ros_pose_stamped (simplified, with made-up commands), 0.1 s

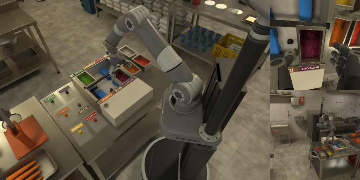R 522 -393 963, -9 -15 -98, -56 -81 18, 110, tips 0 -67 177, 30 67 178, 0 67 179, -30 67 178. Base. Camera 143 606 1929, 18 -64 -75, -98 -21 -5
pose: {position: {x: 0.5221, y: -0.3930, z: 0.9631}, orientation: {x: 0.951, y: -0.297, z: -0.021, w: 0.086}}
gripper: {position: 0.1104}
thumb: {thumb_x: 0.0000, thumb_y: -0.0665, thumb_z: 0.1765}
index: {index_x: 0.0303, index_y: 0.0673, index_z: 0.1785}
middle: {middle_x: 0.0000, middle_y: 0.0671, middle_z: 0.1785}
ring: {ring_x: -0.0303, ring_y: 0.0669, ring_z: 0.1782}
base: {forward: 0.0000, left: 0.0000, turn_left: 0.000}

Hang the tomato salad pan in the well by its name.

pose: {position: {x: 0.5056, y: -0.4304, z: 0.9739}, orientation: {x: 0.952, y: -0.297, z: -0.017, w: 0.078}}
gripper: {position: 0.1034}
thumb: {thumb_x: 0.0000, thumb_y: -0.0675, thumb_z: 0.1766}
index: {index_x: 0.0303, index_y: 0.0663, index_z: 0.1785}
middle: {middle_x: 0.0000, middle_y: 0.0671, middle_z: 0.1775}
ring: {ring_x: -0.0303, ring_y: 0.0659, ring_z: 0.1782}
